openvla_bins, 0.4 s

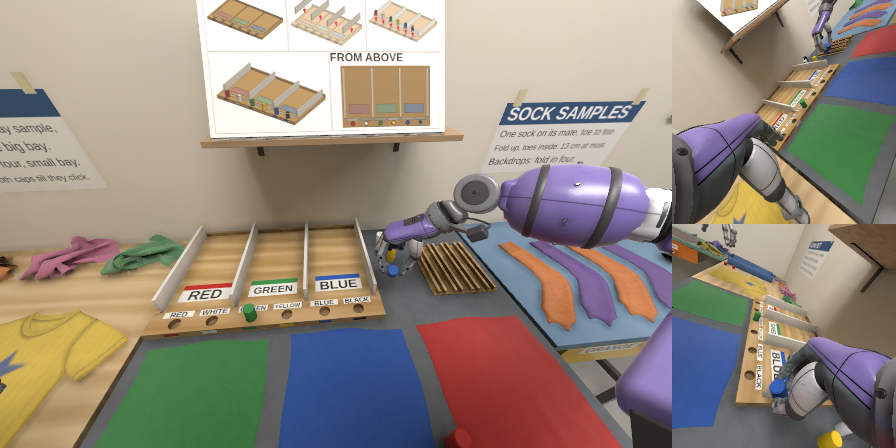R 129 98 504, -10 86 50, -94 -24 23, 18, tips 16 29 124, 24 63 125, 6 61 125, -10 42 57. L -407 211 203, 0 81 59, -38 55 -75, 96, tips 15 12 123, 21 -106 124, 4 -106 125, -13 -107 122. Base. Head -28 36. Camera 493, 0 -81 -59

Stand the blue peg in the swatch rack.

109 133 122 104 143 162 8 127 128 128 128 128 128 128 128 128 128 128 128 128 128 128 128 128 128 255 128 128 128 128 128 128 128 128 128 128 128 128 128 128 128 128 128
